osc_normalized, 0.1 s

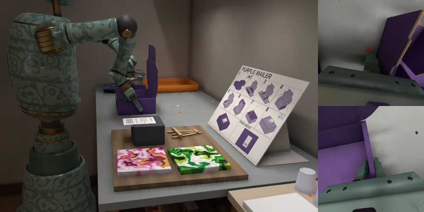R 450 -119 849, 52 -7 -85, -1 -100 8, 21. L 438 228 835, 1 3 -100, -2 -100 -3, 0. Base. Camera 265 -1494 1237, 19 95 -26, 98 -20 1

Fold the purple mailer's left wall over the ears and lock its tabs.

[0.000, 0.000, 0.000, 0.000, 0.000, 0.000, 0.64, 0.000, 0.000, 0.000, 0.000, 0.000, 0.000, 1.00, 0.000, 0.000, 0.000]
